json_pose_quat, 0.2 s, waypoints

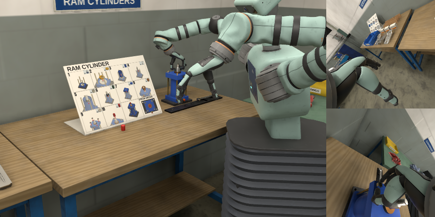R 420 -518 158, 0 0 -100, -94 -35 0, 11, tips 14 22 90, 14 56 91, 5 36 62. L 328 436 308, 0 0 -100, -94 -35 0, 81, tips 13 10 103, 18 -89 104, 3 -90 105. Base. Camera 346 1295 576, 8 -94 -33, -100 -9 1
{"right": {"position": [0.420, -0.518, 0.158], "rotation": [0.000, -0.822, 0.570, 0.000], "gripper": 0.011, "thumb": [0.014, 0.022, 0.090], "index": [0.014, 0.056, 0.091], "middle": [0.005, 0.036, 0.062]}, "left": {"position": [0.328, 0.436, 0.308], "rotation": [0.001, -0.821, 0.571, 0.000], "gripper": 0.081, "thumb": [0.013, 0.010, 0.103], "index": [0.018, -0.089, 0.104], "middle": [0.003, -0.090, 0.105]}, "base": [0.000, 0.000, 0.000]}

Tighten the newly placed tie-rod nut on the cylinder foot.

{"right": {"rotation": [0.000, -0.818, 0.575, 0.000], "gripper": 0.005, "thumb": [0.015, 0.027, 0.090], "index": [0.015, 0.051, 0.091]}}
